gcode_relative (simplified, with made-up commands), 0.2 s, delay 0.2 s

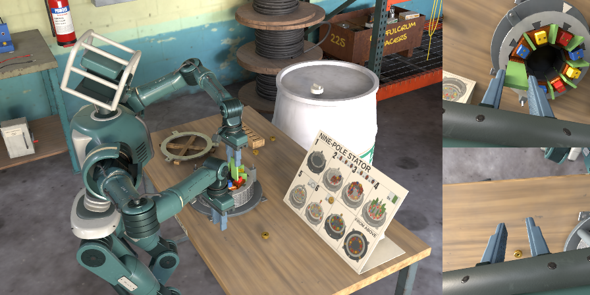R 361 -301 133, 1 0 -100, -49 87 0, 30. L 445 -42 188, 0 0 -100, -50 87 -1, 33. Base. Camera 279 -1450 1130, 7 85 -53, 99 -12 -5

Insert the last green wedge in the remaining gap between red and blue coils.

T2 G91 G1 X-0.2 Y0.2 Z-9.1 A0.0 B0.0 C0.0 S26.4
